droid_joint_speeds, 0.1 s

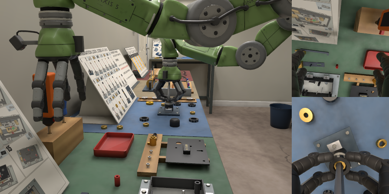R joints -8 -23 53 77 130 135 -48, 428 -145 47, 0 0 -100, -99 -10 0, 17, tips 18 -18 130, 18 15 130, -18 15 130, -18 -16 130. L joints 42 -36 94 57 116 152 -163, 344 436 178, 0 0 -100, 54 -84 0, 126, tips 18 74 147, 18 -74 147, -18 -74 147, -18 74 147. Torso joints 795. Base. Camera -80 744 306, 56 -80 -23, -82 -58 -1

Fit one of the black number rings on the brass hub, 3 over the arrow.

[0.00, 0.01, -0.03, 0.00, 0.02, -0.03, 0.03, 0.88, 0.000, 0.000, 0.000, 0.000, 0.019, 0.005, 0.000, 0.014, 0.005, 0.000, -0.023, 0.009, 0.00, 0.00, 0.00, 0.00, 0.00, 0.00, 0.00, 0.00, 0.000, 0.000, 0.000, 0.000, 0.000, 0.000, 0.000, 0.000, 0.000, 0.000, 0.000, 0.000, 0.000, 0.000, 0.000, 0.00]
